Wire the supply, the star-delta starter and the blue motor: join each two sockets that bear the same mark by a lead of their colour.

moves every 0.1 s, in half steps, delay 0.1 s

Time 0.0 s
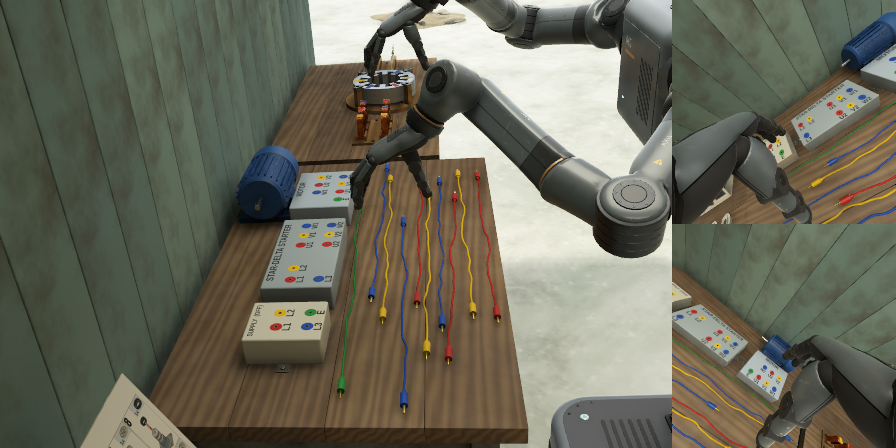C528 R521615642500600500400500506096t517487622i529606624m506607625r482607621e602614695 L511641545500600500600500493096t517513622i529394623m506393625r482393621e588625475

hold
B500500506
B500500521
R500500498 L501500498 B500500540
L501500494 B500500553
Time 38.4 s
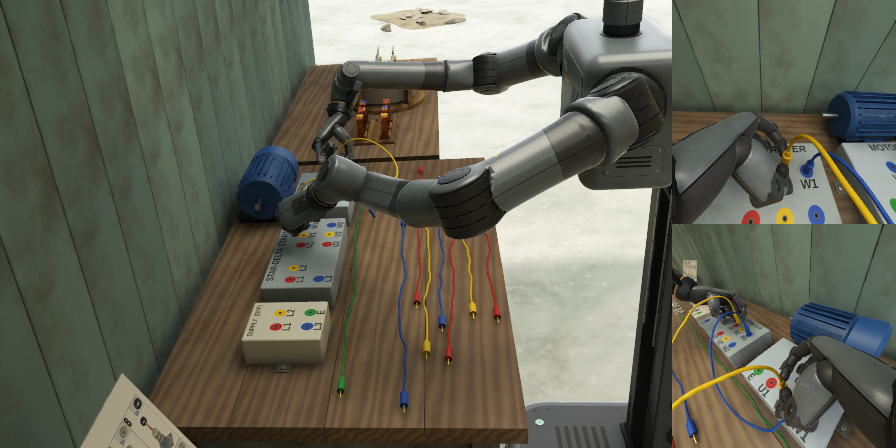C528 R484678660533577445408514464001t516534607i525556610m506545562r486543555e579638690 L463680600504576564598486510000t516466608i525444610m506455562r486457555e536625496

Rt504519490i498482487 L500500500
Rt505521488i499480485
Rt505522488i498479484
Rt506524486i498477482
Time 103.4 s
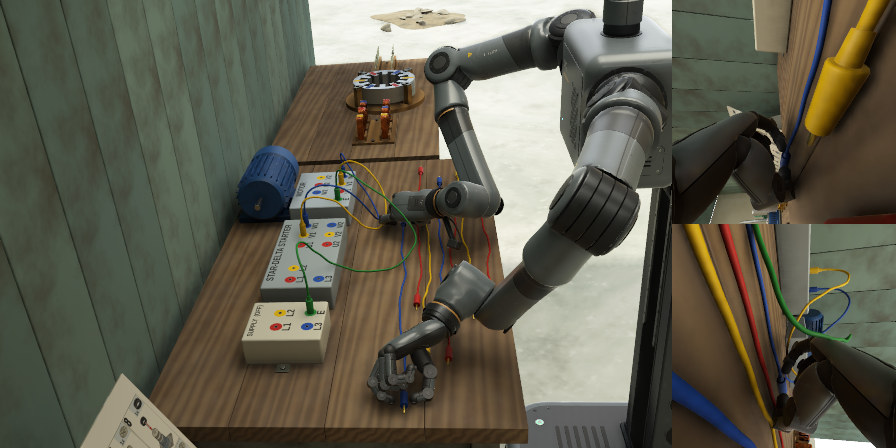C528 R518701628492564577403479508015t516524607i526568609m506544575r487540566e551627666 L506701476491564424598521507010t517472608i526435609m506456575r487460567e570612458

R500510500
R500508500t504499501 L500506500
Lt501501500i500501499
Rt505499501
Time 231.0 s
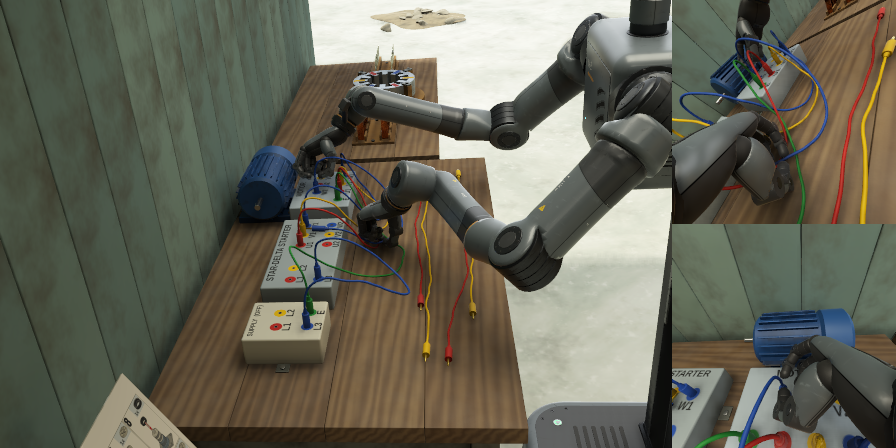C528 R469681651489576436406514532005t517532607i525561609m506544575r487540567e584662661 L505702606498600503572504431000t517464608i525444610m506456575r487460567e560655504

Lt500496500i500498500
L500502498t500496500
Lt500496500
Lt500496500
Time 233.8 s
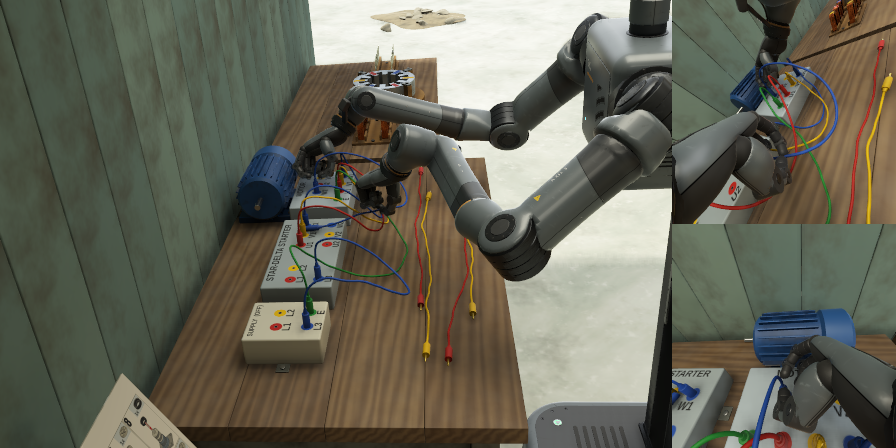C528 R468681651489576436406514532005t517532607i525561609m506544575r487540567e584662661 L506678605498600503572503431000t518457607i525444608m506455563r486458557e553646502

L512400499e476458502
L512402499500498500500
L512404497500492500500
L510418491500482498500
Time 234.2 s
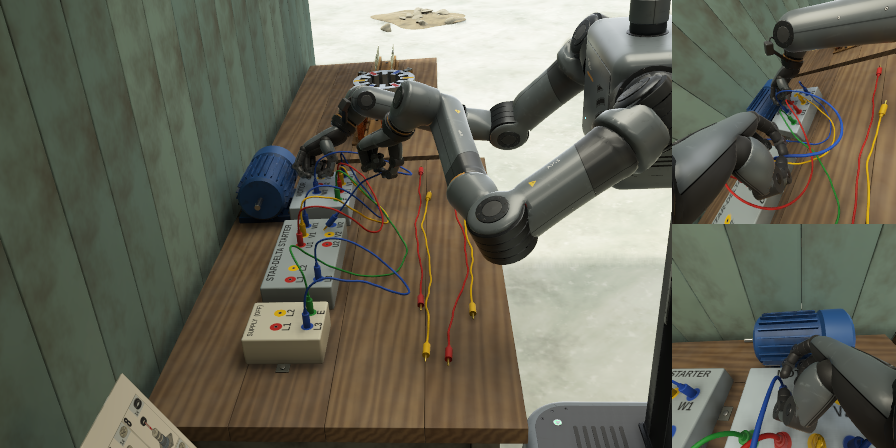C528 R468681651489576436406514532005t517532607i525561609m506544575r487540567e584661661 L509659605498600503572504431000t518457607i525444608m506455563r486458557e550640502

L510436481500470498500
L511458467498460500500
L511480452498454500500
L511496442500448500500
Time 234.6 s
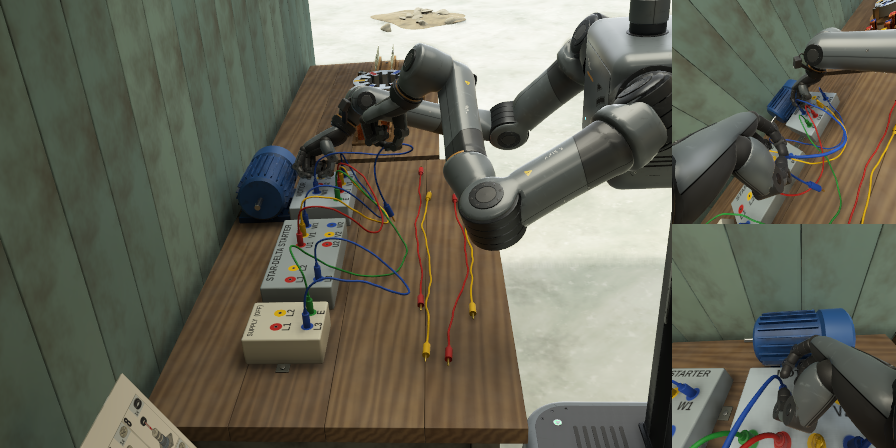C528 R468681651489576436406514532005t517532607i525561609m506544575r487540567e584661661 L511644600498600502585503448000t518457607i525444608m506455563r486458557e547635504

L510508436500448500500
L507522435498448500500
L504540437498448499500e513510476
L502550440498450499500e511498467
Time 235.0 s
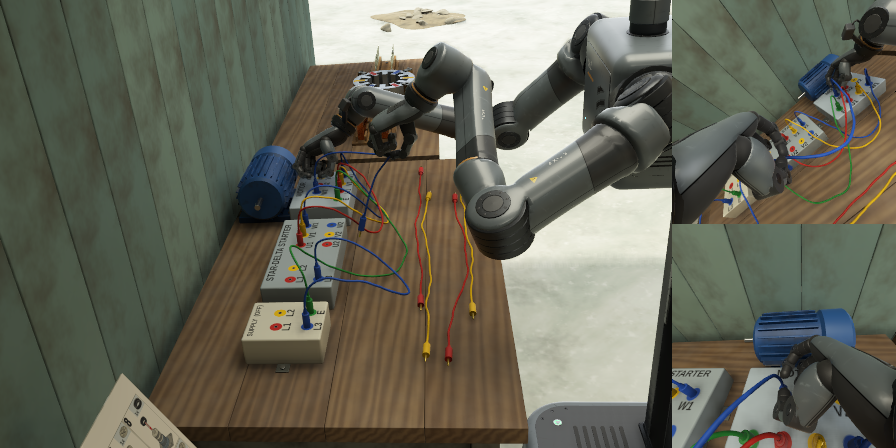C528 R468681651489576436406514532005t517532607i525561609m506544575r487540567e584661661 L513645587497600502599504485000t518457607i525444608m506455563r486458557e550638500

L502552446498458500500e509484461
L500548455498466500500e507482468
L499534469500478498500e508494480
L498520484500488498500
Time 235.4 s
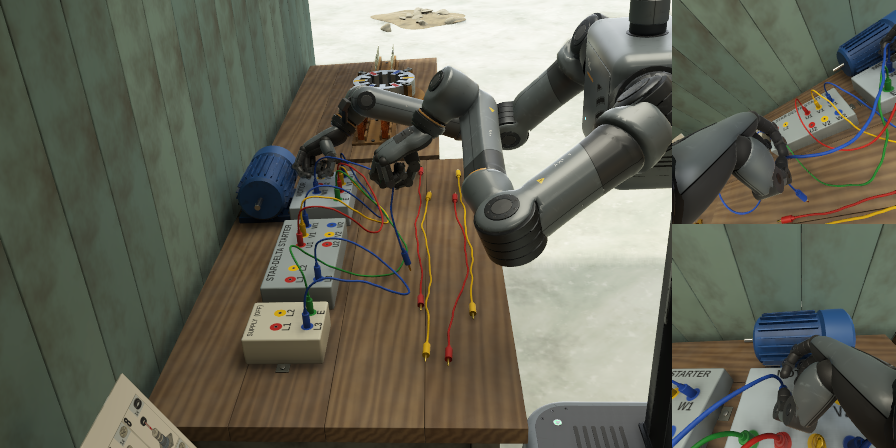C528 R468681651489577437406514532005t517532607i525561609m506544575r487540567e584662661 L513656575496600500598504518000t518457607i525444608m506455563r486458557e552636492

hold
hold
hold
hold
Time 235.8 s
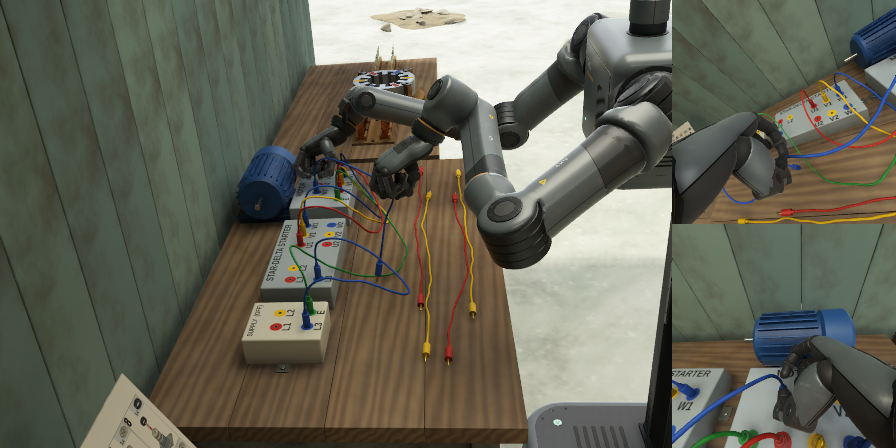C528 R468681651489577437406514532005t517532607i525561609m506544575r487540567e584661661 L513659573497600500597503523000t518457607i525444608m506455563r486458557e553636491

hold
hold
hold
hold
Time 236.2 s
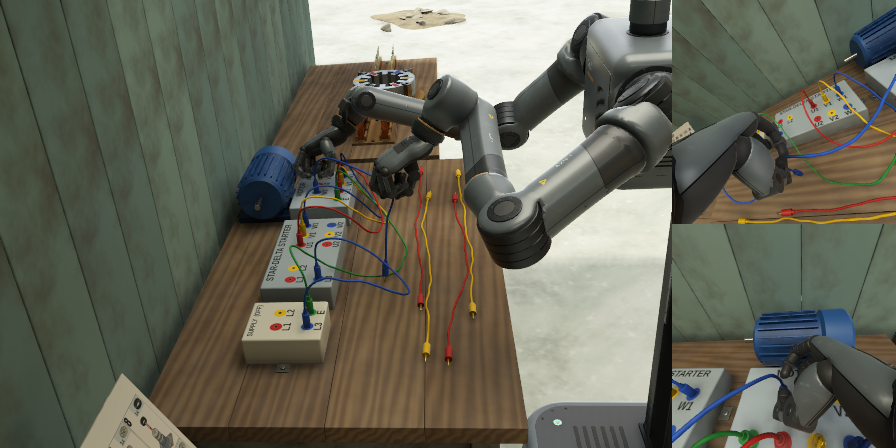C528 R468681651489577437406514532005t517532607i525561609m506544575r487540567e584661661 L513659573497600500597503523000t518457607i525444608m506455563r486458557e552636491

hold
hold
hold
hold
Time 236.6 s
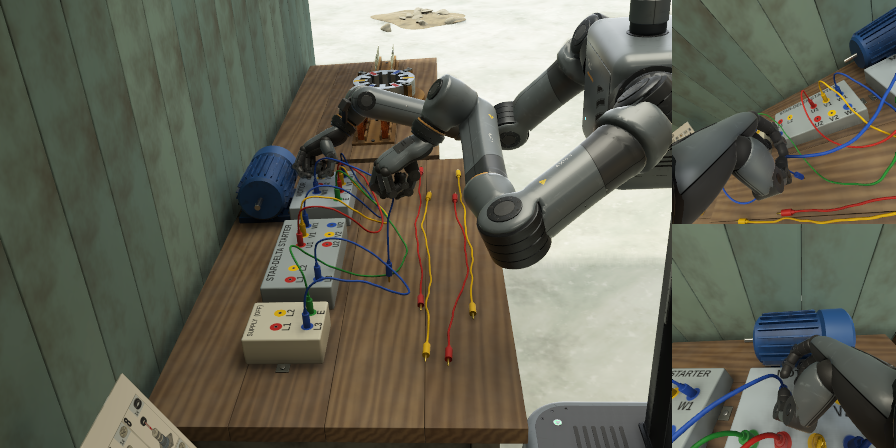C528 R468681651489577437406514532005t517532607i525561609m506544575r487540567e584661661 L513659573497600500597503523000t518457607i525444608m506455563r486458557e552636491

hold
hold
hold
hold
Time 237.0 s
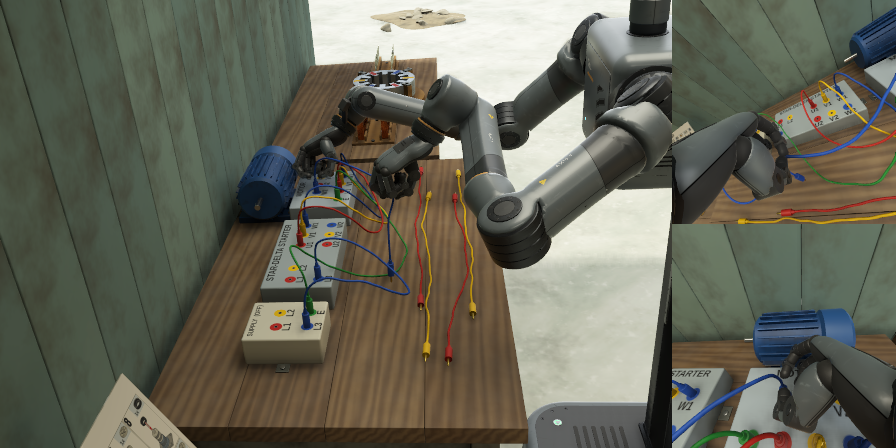C528 R468681651489577437406514532005t517532607i525561609m506544575r487540567e584661661 L513659573497600500597503523000t518457607i525444608m506455563r486458557e552636491

hold
hold
L502502500
L505504495
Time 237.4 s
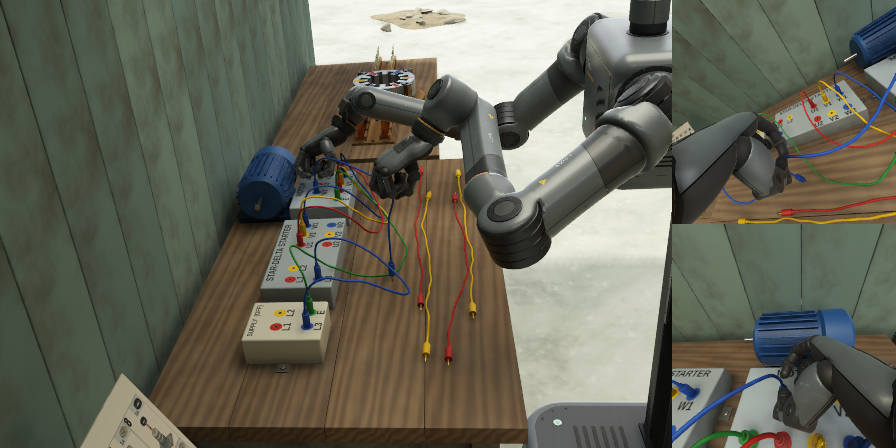C528 R468681651489577437406514532005t517532607i525561609m506544575r487540567e584661661 L513659573497600500597503523000t518457607i525444608m506455563r486458557e552636491

L506510492
L510518491
L513528495
L512538506
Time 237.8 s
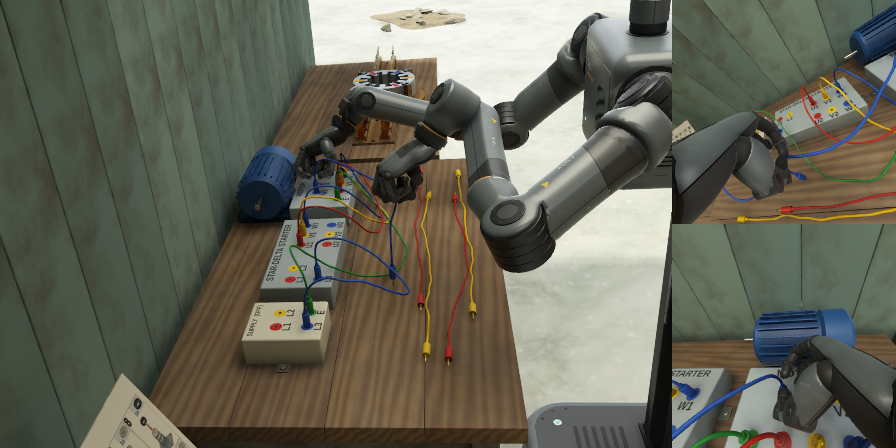C528 R468681651489576436406514532005t517532607i525561609m506544575r487540567e584661661 L514661572497600500597503523000t518457607i525444608m506455563r486458557e554637490

L508546519
L505552532
L505554540
L506554544e492516535
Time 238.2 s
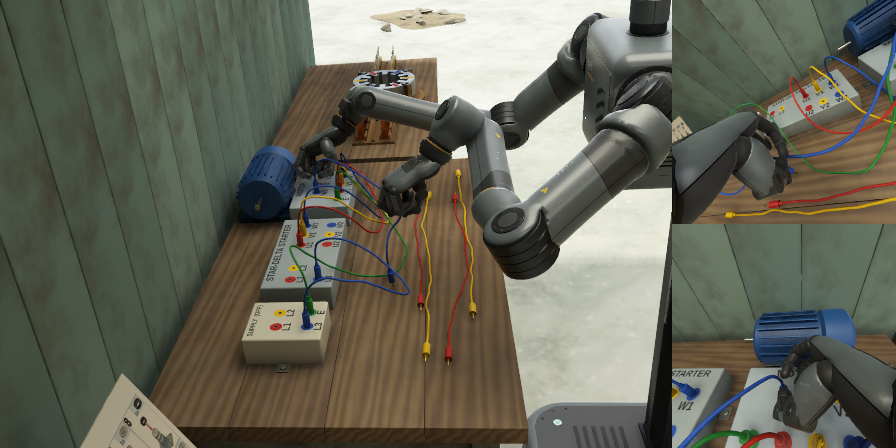C528 R468681651489577437406514532005t517532607i525561609m506544575r487540567e584661661 L516671575497600500597503523000t518457607i525444608m506455563r486458557e555642492

L504554544
L505554546
L507554546
L506550544
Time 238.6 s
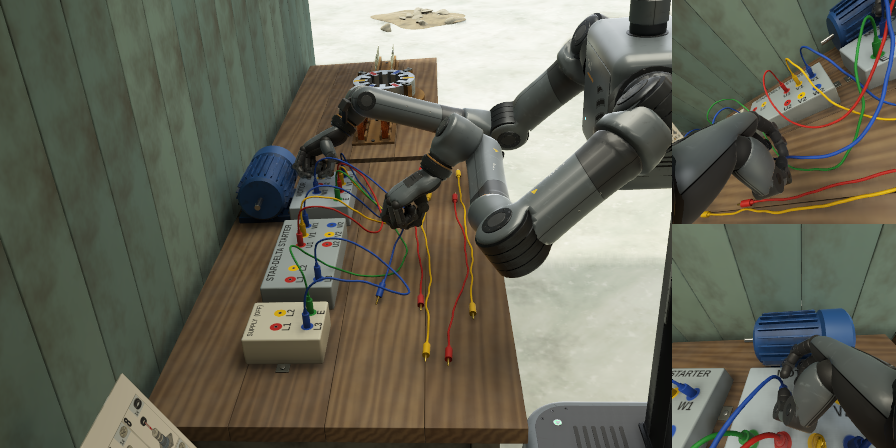C528 R468681651489577437406514532005t517532607i525561609m506544575r487540567e584662661 L517683585497600500597503523000t518457607i525444608m506455563r486458557e554646501

L504548542500500502500
L505540538
L505532530e498506527
L503522520
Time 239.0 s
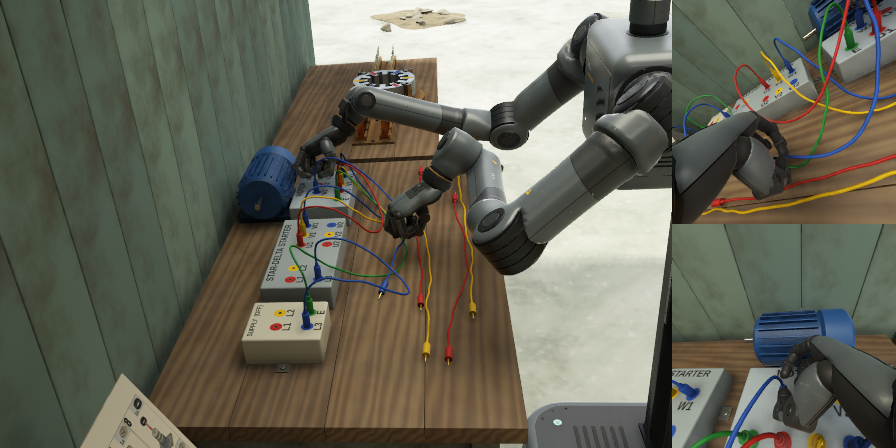C528 R468681651489577437406514532005t517532607i525561609m506544575r487540567e584662661 L518694595497600500597503523000t518457607i525444608m506455563r486458557e554650510

L501512512
L501504506
hold
hold
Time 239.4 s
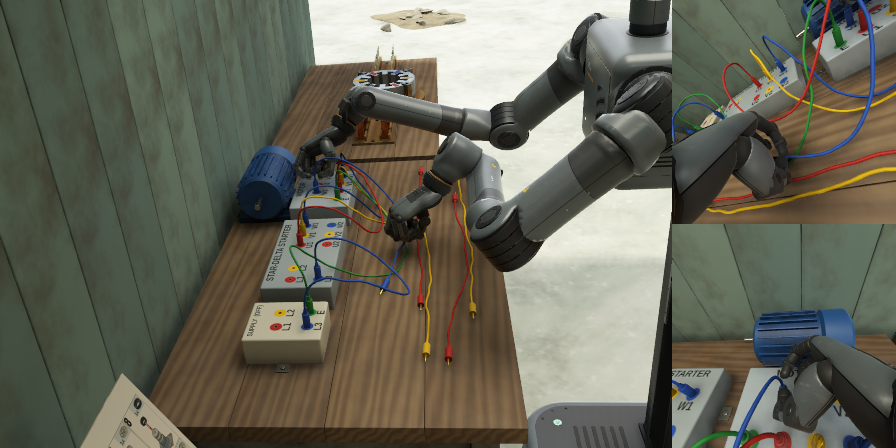C528 R468681651489577437406514532005t517532607i525561609m506544575r487540567e584662661 L519697598497600500597503523000t518457607i525444608m506455563r486458557e554651513

L500500498
hold
L500500500
hold
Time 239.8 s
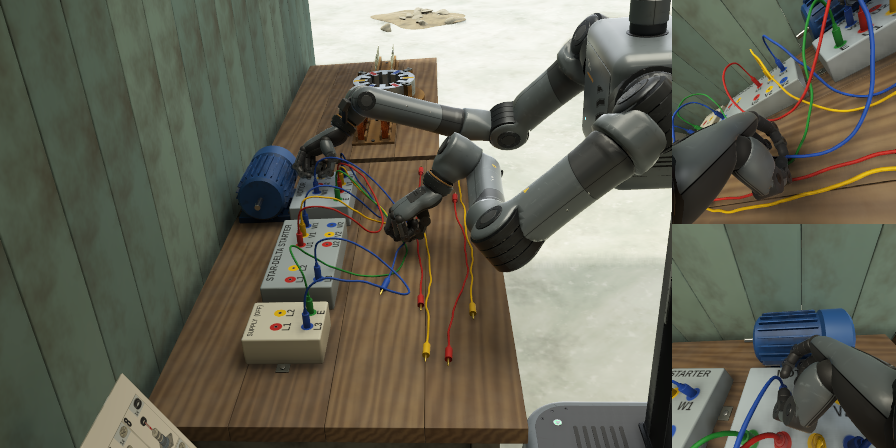C528 R468681651489576436406514532005t517532607i525561609m506544575r487540567e584662661 L519697598497600500597503523000t518457607i525444608m506455563r486458557e554651512

Lt501497497i500503498m500500502r500500501
Lt500508500i501495500m500500506r500501505
Lt499517502i501489501m500501510r500502507
Lt500519501i501487502m500501509r500501506
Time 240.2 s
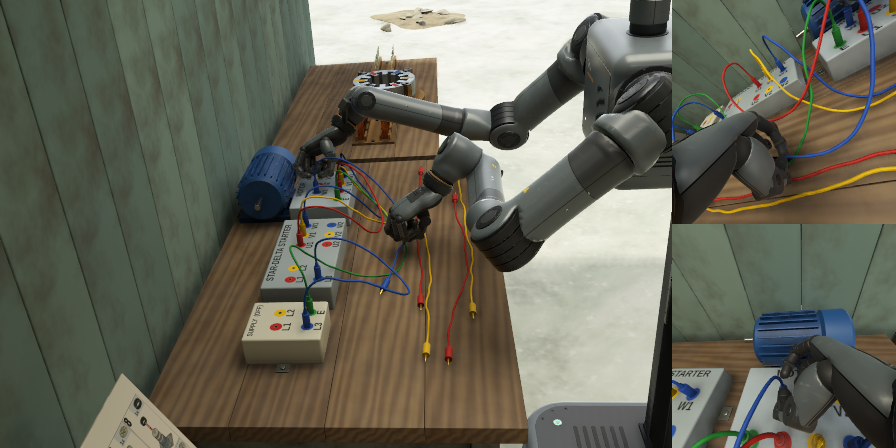C528 R468681651489576436406514532005t517532607i525561609m506544575r487540567e584662661 L519697598497600500597503523000t518458607i525444608m506455565r487458558e554651512

Li501491501r500501505
Lt500506499i500497500r500501504
Lm500500501
Lr500500501
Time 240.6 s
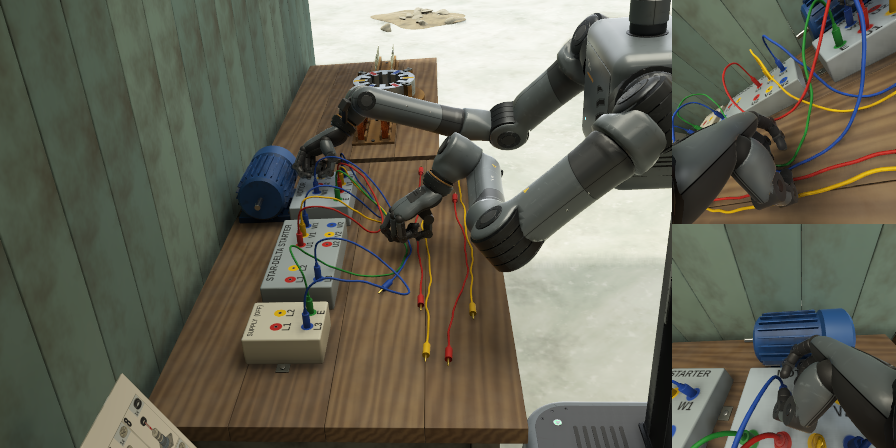C528 R468681651489577437406514532005t517532607i525561609m506544575r487540567e584662661 L519697598497600500597503523016t517476608i526431609m506456574r487460566e554651512

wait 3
L500498500
hold
L500496500
L500490500
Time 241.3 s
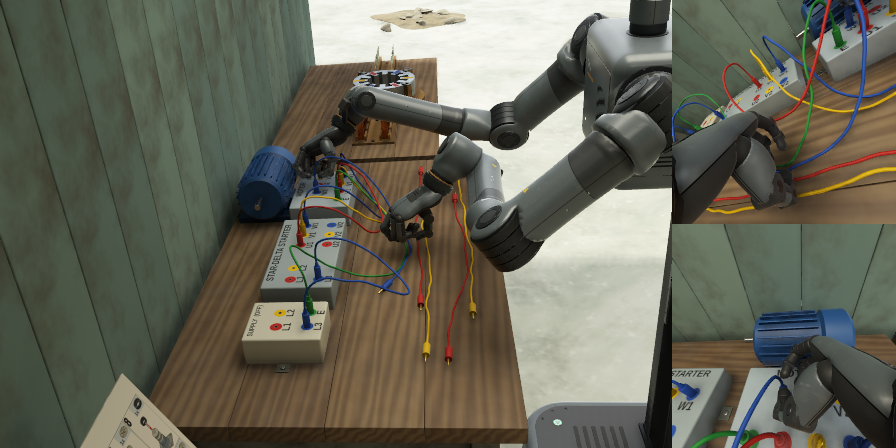C528 R468681651489577437406514532005t517532607i525561609m506544575r487540567e584662661 L519697598497600500597503523016t517476608i526432609m506456575r487460566e554651512

L500480500
L500468500
L500456500
L500448500
